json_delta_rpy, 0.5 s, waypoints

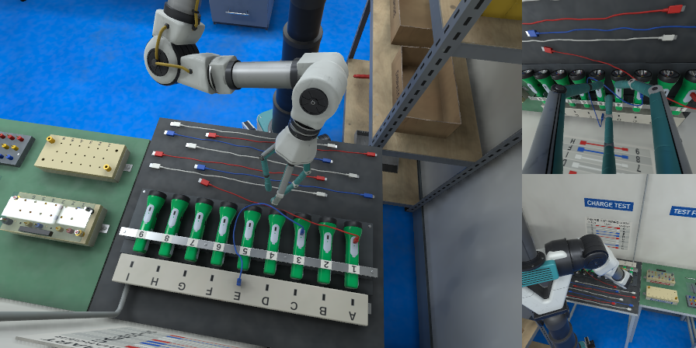R 443 -296 927, 15 -30 -94, 91 41 1, 25, tips 0 -19 199, 17 9 200, -16 9 200. Base. Camera 668 -429 1594, -39 17 -91, 40 92 0

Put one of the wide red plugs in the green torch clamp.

{"arm": {"position": {"x": -124.0, "y": -109.6, "z": -42.0}, "rotation": {"roll": -11.5, "pitch": 29.0, "yaw": 17.5}, "thumb": {"thumb_x": 0.0, "thumb_y": -0.1, "thumb_z": 0.0}, "index": {"index_x": -0.6, "index_y": -0.5, "index_z": -0.1}, "middle": {"middle_x": 0.4, "middle_y": -0.4, "middle_z": 0.0}}, "base": {"forward": 0.0, "left": -0.1, "turn_left": 0.0}}
